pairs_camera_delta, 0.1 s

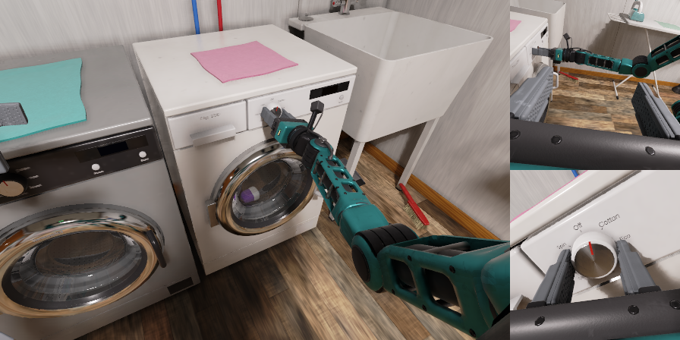R 54 -161 771, -44 -60 66, 85 -5 53, 51. L -298 -41 317, 92 -15 37, 38 62 -69, 94. Camera 1174, 0 -74 -67

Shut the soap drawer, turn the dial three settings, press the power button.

R: position x=+0 y=+1 z=+1 rotation rx=-11.5 ry=-15.5 rz=+17.0 grip=-9 | L: position x=+0 y=+0 z=+0
